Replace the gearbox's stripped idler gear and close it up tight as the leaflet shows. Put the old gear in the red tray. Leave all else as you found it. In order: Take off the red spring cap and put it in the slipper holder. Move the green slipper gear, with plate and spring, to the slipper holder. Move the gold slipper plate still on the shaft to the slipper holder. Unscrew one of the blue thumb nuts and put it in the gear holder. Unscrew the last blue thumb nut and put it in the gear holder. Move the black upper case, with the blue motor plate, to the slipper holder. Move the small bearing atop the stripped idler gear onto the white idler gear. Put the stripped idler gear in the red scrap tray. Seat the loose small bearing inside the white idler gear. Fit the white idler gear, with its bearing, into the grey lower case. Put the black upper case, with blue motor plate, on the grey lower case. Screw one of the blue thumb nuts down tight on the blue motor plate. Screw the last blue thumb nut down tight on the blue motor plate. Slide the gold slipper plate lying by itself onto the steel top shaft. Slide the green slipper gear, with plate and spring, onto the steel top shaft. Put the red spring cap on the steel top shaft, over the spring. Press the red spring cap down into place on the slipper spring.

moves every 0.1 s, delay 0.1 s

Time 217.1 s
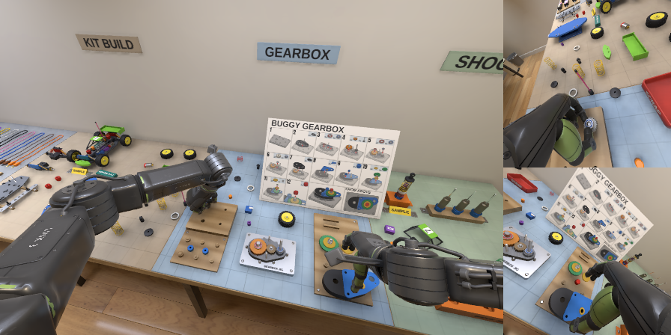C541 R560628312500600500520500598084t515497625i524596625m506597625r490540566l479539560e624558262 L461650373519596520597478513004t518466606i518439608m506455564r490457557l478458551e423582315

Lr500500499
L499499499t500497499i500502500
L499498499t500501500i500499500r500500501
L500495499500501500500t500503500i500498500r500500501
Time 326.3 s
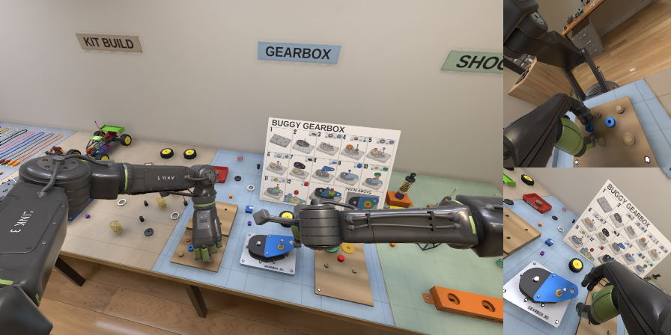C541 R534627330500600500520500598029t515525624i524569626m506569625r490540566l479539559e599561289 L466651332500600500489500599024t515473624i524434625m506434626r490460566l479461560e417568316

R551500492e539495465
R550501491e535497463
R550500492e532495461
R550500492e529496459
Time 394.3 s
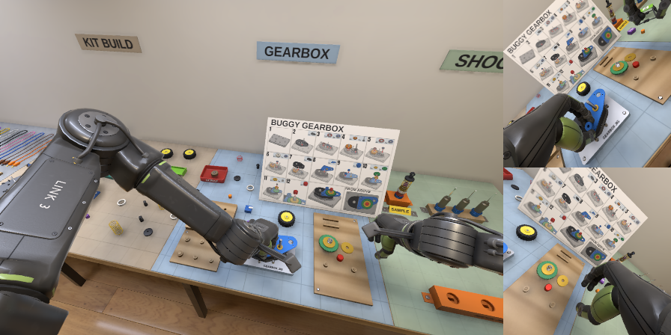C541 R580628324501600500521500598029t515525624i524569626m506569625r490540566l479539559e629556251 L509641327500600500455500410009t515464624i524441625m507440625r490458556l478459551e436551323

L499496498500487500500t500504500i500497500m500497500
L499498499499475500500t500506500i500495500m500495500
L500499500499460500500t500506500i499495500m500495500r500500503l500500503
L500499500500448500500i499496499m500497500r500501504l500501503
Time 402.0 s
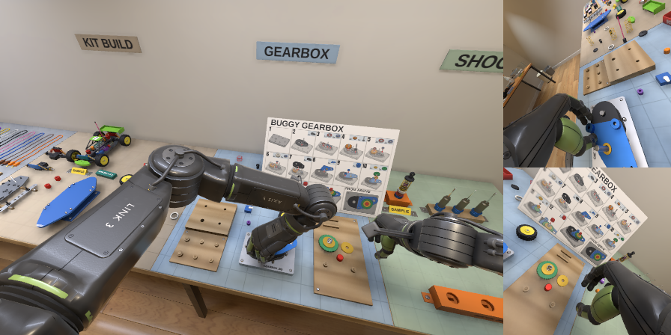C541 R580628324501600500521500598029t515525624i524569626m506569625r490540566l479539559e629556251 L510640327500600500593500536024t515472624i524433625m506434625r491460565l479461559e465568321

L499498500500442500500
L498499500499442499500
L498499500499442499500r500500501
L498499499500442500500
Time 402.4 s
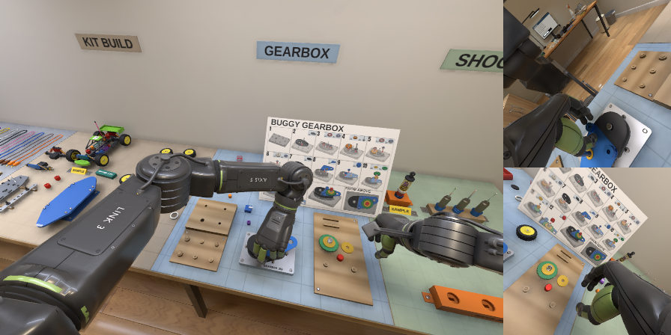C541 R580628324501600500521500598029t515525624i524569626m506569625r490540566l479539559e629556251 L510640327500600500543500590024t515472624i524433625m506433625r490460565l479461559e458572321

L498499499500442500500
L497499498500442499500
L497499498500442499500e444506490
L497499498500444499500
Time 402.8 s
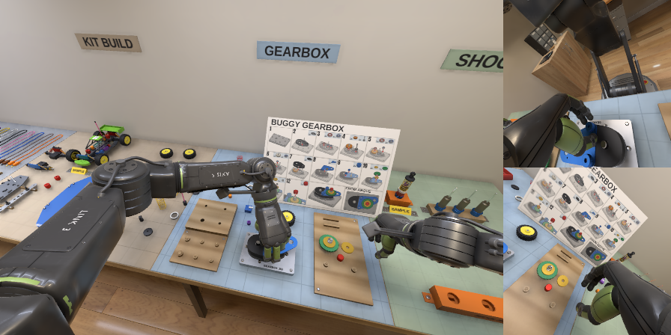C541 R580628324501600500521500598029t515525624i524569626m506569625r490540566l479539559e629556251 L510640327499600500459499591024t515472624i524433625m506433625r491460566l479461560e437574321

L498499498500455498500
L499499497500467498500
L500499497500482499500
hold
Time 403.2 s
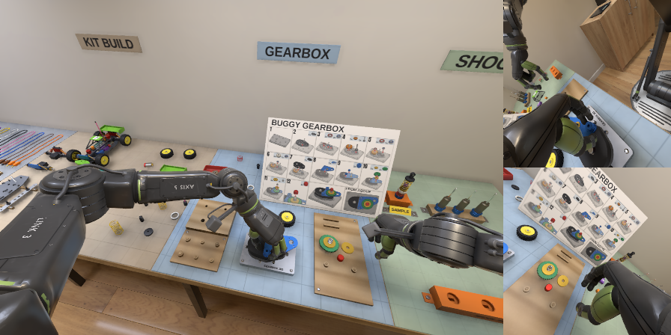C541 R580628324501600500521500598029t515525624i524569626m506569625r490540566l479539559e630556251 L509641326499600500410500544024t515472624i524433625m506433625r491460566l479461560e420575316

hold
hold
L499499499500501500500t500496500i500505500m500504500
hold
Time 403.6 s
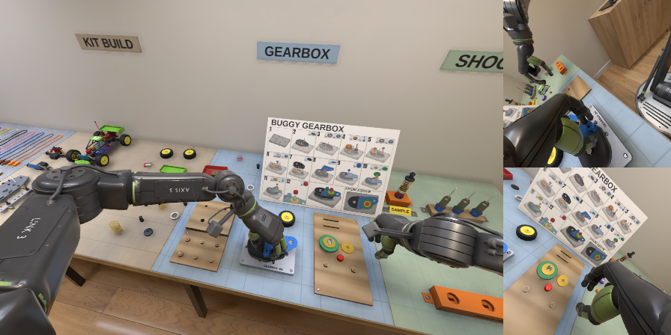C541 R580628324501600500521500598029t515525624i524569626m506569625r490540566l479539559e629556251 L509641326500600500408500540024t515472624i524433625m506433625r491460566l479461560e419574316

L499499499500502500500t500496500i500505500m500505500
L499499499500504500500t500499500i500501500m500502500
L499499500500513500500t500497499i500502499m500502499r500500499
L499500500501525500500t501491497i499505498m500504498r500500497l500500498
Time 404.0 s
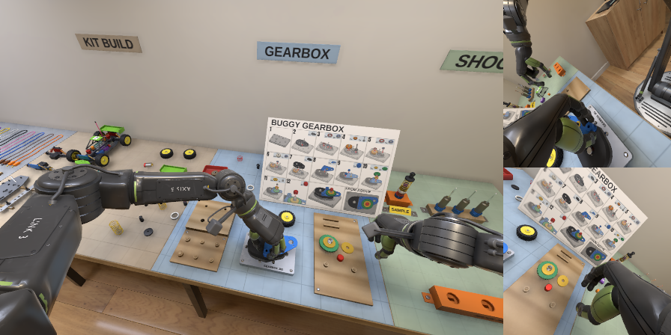C541 R580628324501600500521500598029t515525624i524569626m506569625r490540566l479539559e629556251 L509641326500600500411500545015t515468624i524438626m506437625r491460566l479461560e419574316

L500500500501540500500t501486495i499507497m499507497l501500497
L500499500501551501500t501490497i499506498m500505498r500500497
L500498500501557501500t500494498i499505499r500500497l501499497
L500498500501558500500t500493498
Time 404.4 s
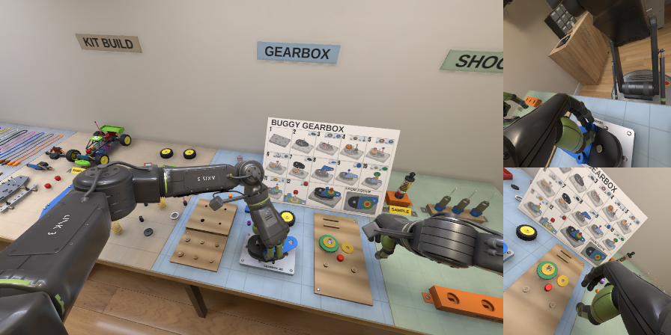C541 R580628324501600500521500598029t515525624i524569626m506569625r490540566l479539559e629556251 L510641326500600500464500593010t516464623i524440625m506439624r491460562l479461556e438576320

L500499499501558500500t501491497i499506498m500505498r499500497l500500498
L500499499501558501500t501489497r499500497l500500498
L499499499501559501500t501488496i499507498m499506498l500500498
L498499499501559500500t500487496r500499498l500499498
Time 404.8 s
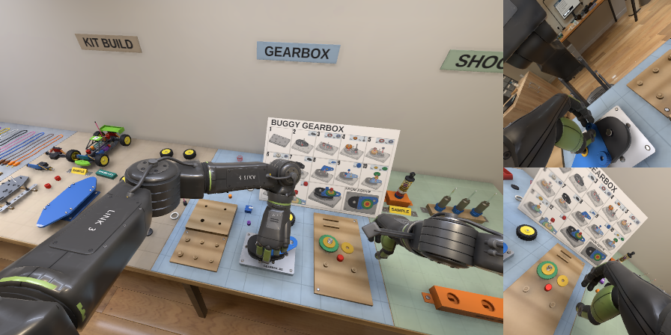C541 R580628324501600500521500598029t515525624i524569626m506569625r490540566l479539559e629556251 L510641327500600500537500593009t516464623i524441625m506439624r490460559l479460554e454574321

L498500499501559500500m500506498r500499498l500499498e526483498
L498500498501558500500t500492498i499504499m500503499e520476499
L497500498501558500500t501491497r500499499l500499499
L497500498501559500500t501488496i499504499m500504499l500499499
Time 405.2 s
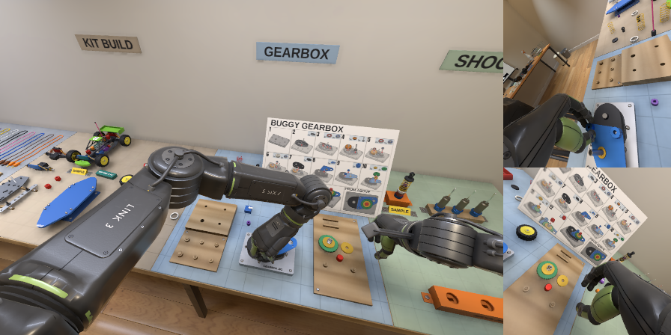C541 R580629324500600500521500598029t515525624i524569626m506569625r490540566l479539559e629556251 L510641327501600500598499521010t515466624i523441625m506440624r490459557l478459552e466565321

L497500498501558500500t501486495i499505498r500498499
L497500498501558500500t500485494m500504498
L497500498500558500500t500485495e486484504
L497500499500557500500
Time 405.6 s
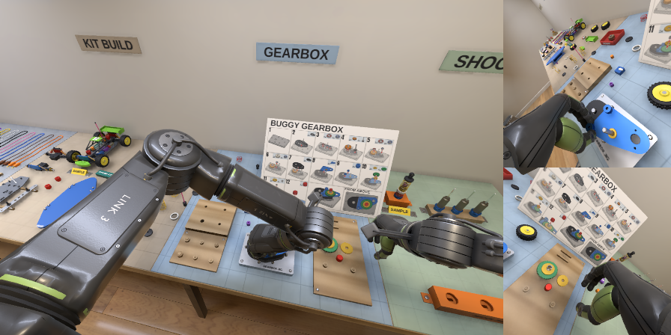C541 R580628324500600500521500598029t515525624i524569626m506569625r490540566l479539559e629556251 L509641327500600500579500439009t516465623i523441625m506441624r490457556l478458551e463557322

L497499499500557500500i499506498e467496506
Re500500501 L497499499501558499500e453508505
L497499499501558499500
L498499499501556499500
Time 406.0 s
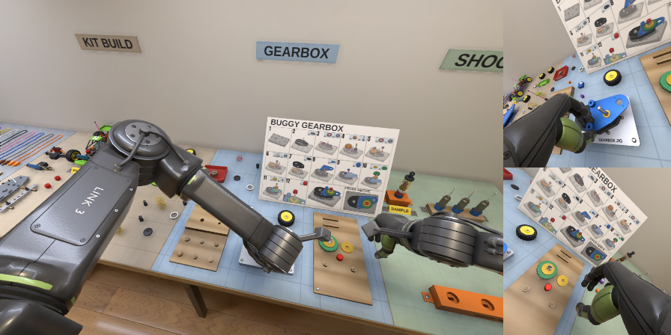C541 R580628324501600500521500598029t515525624i524569626m506569625r490540566l479539559e629556251 L509640327500600500516500401009t516465623i524441625m506441624r490457556l478458551e452556324

L498499499500546499500
L498498499500533499500
L498499499500518499500
hold
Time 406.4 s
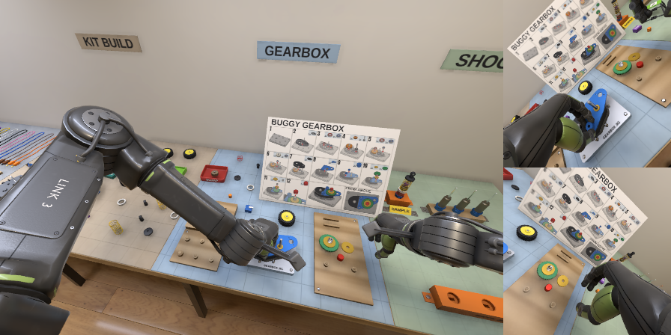C541 R580627324501600500521500598029t515525624i524569626m506569625r490540566l479539559e629556251 L510640327499600500457500410009t516463623i524440625m506440624r490457556l478458551e438550323

hold
Lt499491497i499506498m500504499
L499499499500497499500t500497499i500502500m500501500
L499499500499487499500t500501500i500499500m500499500
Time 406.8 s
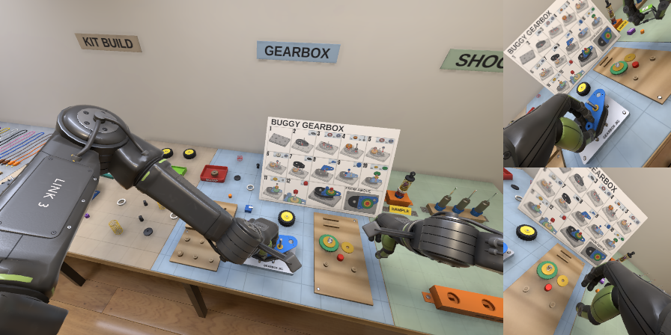C541 R580628324501600500521500598029t515525624i524569626m506569625r490540566l479539559e629556251 L509640326500600500456500410009t516464623i524440625m506439625r490457556l478458551e436550323

L499499500499474500500t500503500i500497500m500497500
L500499501500459501500t500504500i500496500m500496500
L500500500500448501500m500498500
L500500500499443500500
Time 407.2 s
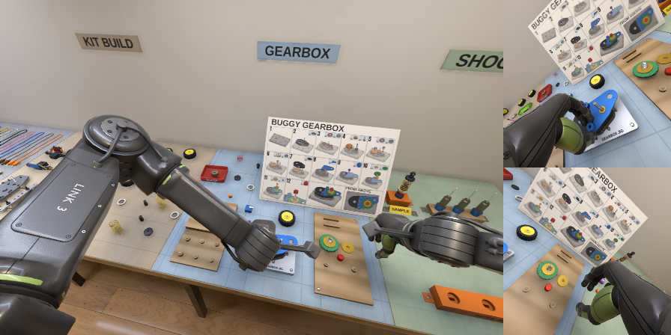C541 R580627324501600500521500598029t515525624i524569626m506569625r490540566l479539559e630556251 L510640327500600500500500400017t515468623i524436625m506436625r490457556l478458551e444554324

L499500500499442500500
L499499499500441500500
L499499499500441501500t501500500e531514494
L499500500499442501500e529499495
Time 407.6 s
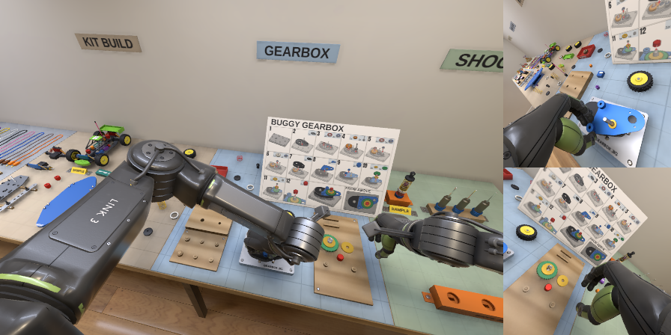C541 R580628324501600500521500598029t515525624i524569626m506569625r490540566l479539559e629556251 L509641326500600500583500444019t515469624i525435625m506436625r490457556l478458551e460566322

L499499500499442500500t501499500e524493496
L499499500500442500500
L499498501500442500500e504509498
L498499500499442500500
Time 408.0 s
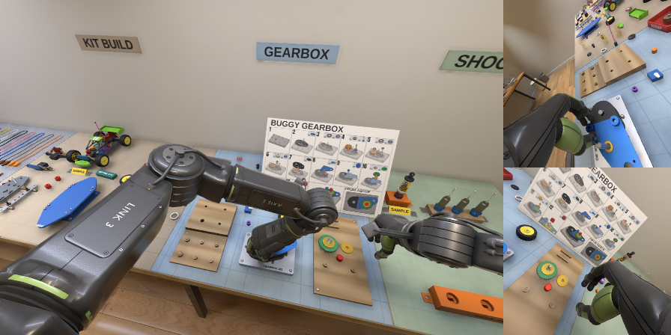C541 R580628324501600500521500598029t515525624i524569626m506569625r490540566l479539559e629556251 L509641327500600500599500516018t516469624i525435625m506436625r490457556l478458551e466566321

L499498500500442499500
L499498500500442499500t500501500i499499500m500499500r500501502l500501501
L499499500499442500500l500501502
L498499500499442500500t499503501r500501504l500501503
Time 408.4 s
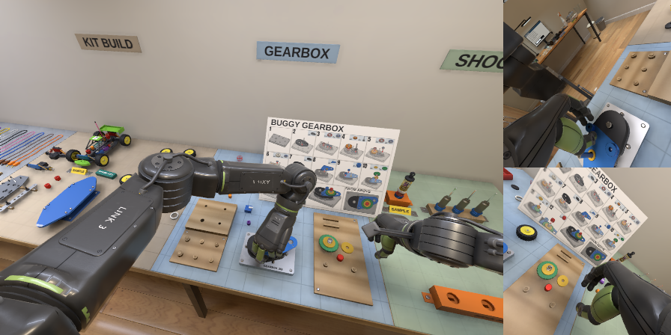C541 R580628324501600500521500598029t515525624i524569626m506569625r490540566l479539559e629556251 L510640327500600500552500585019t516469624i524435625m506436625r490458557l478459551e461571321

L498499499500442500500m500499501l501503504
L498499499500442499500m501499501r500501506l501501505
L498499499500442499500t500501500
L497499499500442499500t500501500m500499500r500501504l500499503e444507490
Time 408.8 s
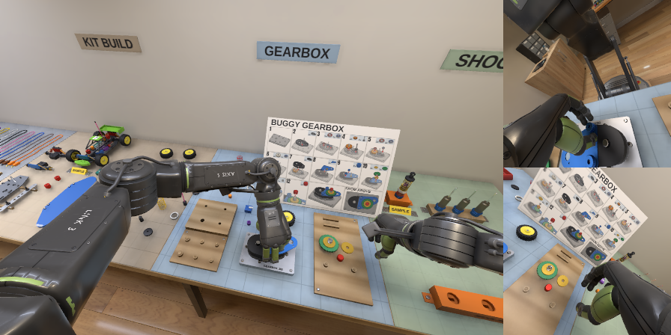C541 R580628324501600500521500598029t515525624i524569626m506569625r490540566l479539559e629556251 L510641327499600500469500595022t515472625i524434625m506434626r490459563l479461557e443574321

L497499498500445499500l500500502
L498499497500454499500
L499499497500467498500r500500501
L500499498500482498500
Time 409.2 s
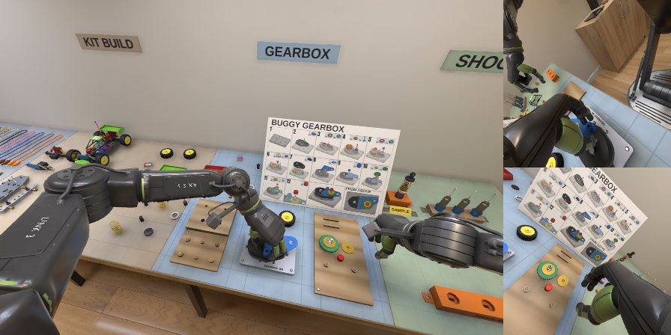C541 R580628324501600500521500598029t515525624i524569626m506569625r490540566l479539559e630556251 L509641326499600500413499549023t515472624i524434625m506434625r490460565l478461559e423575317

hold
hold
hold
Lt500495500i500505500m500505500
L499499499500501501500
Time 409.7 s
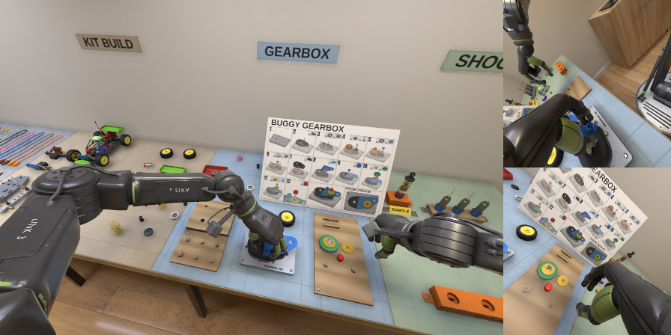C541 R580628324501600500521500598029t515525624i524569626m506569625r490540566l479539559e629556251 L509641326500600500408500540023t515472624i524434625m506434625r490460566l478461559e419574316

Lt500495500i500505500m500505500
L499499499500504500500t500497499i500502499m500502499
L499499499500513500500t501493498i499504499m500504498r500500498l501500499
L499500500501525500500t501488496i499506498m500506497r500500497l501500497
